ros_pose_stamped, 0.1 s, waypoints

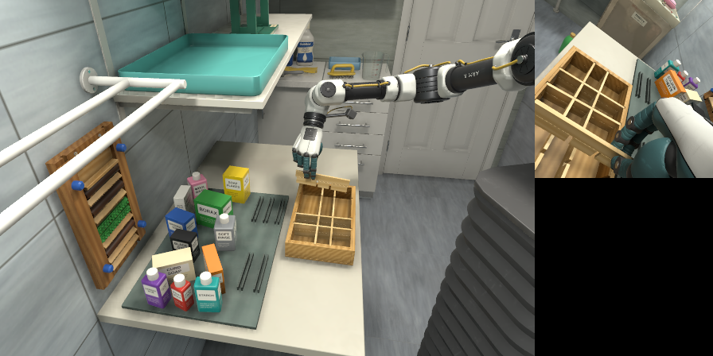R 390 -456 130, 3 3 -100, 48 88 4, 0, tips 15 39 124, 24 54 125, 7 55 125, -10 43 56, -22 42 51. Base. Camera 657 422 696, -13 -83 -54, -99 17 -2
pose: {position: {x: 0.3904, y: -0.4564, z: 0.1302}, orientation: {x: 0.248, y: 0.969, z: 0.019, w: 0.012}}
gripper: {position: 0.0002}
thumb: {thumb_x: 0.0147, thumb_y: 0.0392, thumb_z: 0.1242}
index: {index_x: 0.0238, index_y: 0.0543, index_z: 0.1253}
middle: {middle_x: 0.0068, middle_y: 0.0545, middle_z: 0.1248}
ring: {ring_x: -0.0098, ring_y: 0.0430, ring_z: 0.0557}
little: {little_x: -0.0216, little_y: 0.0418, little_z: 0.0509}
base: {forward: 0.0000, left: 0.0000, turn_left: 0.000}

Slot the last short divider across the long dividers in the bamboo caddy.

pose: {position: {x: 0.3742, y: -0.4551, z: 0.1119}, orientation: {x: 0.188, y: 0.982, z: 0.023, w: 0.007}}
gripper: {position: 0.0000}
thumb: {thumb_x: 0.0168, thumb_y: 0.0540, thumb_z: 0.1189}
index: {index_x: 0.0218, index_y: 0.0478, index_z: 0.1223}
middle: {middle_x: 0.0056, middle_y: 0.0476, middle_z: 0.1215}
ring: {ring_x: -0.0099, ring_y: 0.0433, ring_z: 0.0556}
little: {little_x: -0.0209, little_y: 0.0410, little_z: 0.0514}
base: {forward: -0.0002, left: -0.0002, turn_left: 0.000}
